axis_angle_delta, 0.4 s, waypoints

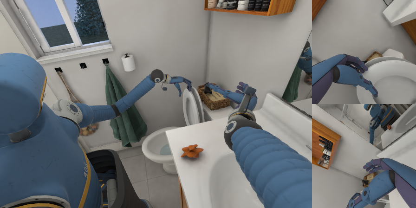R 689 -8 1146, 9 99 9, 96 -6 -29, 116, tips 15 -27 139, 23 111 142, 6 111 142, -11 111 137. L 739 417 874, 38 -6 -92, -91 14 -38, 61, tips 15 -4 143, 23 -78 142, 5 -81 142, -10 -79 137. Camera 330 -376 1436, 19 79 -58, 94 -33 -14

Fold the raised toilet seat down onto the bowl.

right position: 0.0 0.0 0.0; rotation: 0.59 -0.79 -0.18 0.1
left position: 1.1 -0.3 0.9; rotation: 0.01 0.75 -0.66 1.0; gripper: 5.9; thumb: 0.0 0.0 0.0; index: 0.0 0.0 0.0; middle: 0.1 0.4 0.1; ring: 0.0 0.0 0.0
